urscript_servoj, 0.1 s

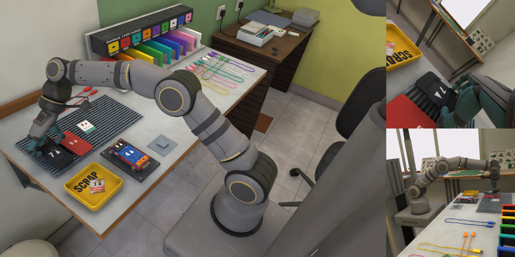R joints -3 47 15 57 27 71 -86, 555 209 33, -1 0 -100, -2 100 0, 27, tips 13 13 91, 13 67 91, 5 37 57. Torso joints 445. Base. Camera 10 416 586, 35 -65 -67, -82 -56 11
servoj([-0.0595, 0.8253, 0.2648, 0.9978, 0.4657, 1.2392, -1.4943])
rq_move(170)
set_thumb([0.013, 0.013, 0.091])
set_index([0.013, 0.067, 0.091])
set_middle([0.005, 0.037, 0.057])
set_torso([0.445])
set_base([0.000, 0.000, 0.0000])

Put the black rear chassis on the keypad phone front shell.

servoj([-0.0145, 0.6700, 0.2411, 1.1972, 0.5223, 1.2287, -1.5518])
rq_move(217)
set_thumb([0.013, 0.018, 0.090])
set_index([0.014, 0.060, 0.090])
set_middle([0.005, 0.037, 0.054])
set_base([0.000, 0.000, -0.0001])
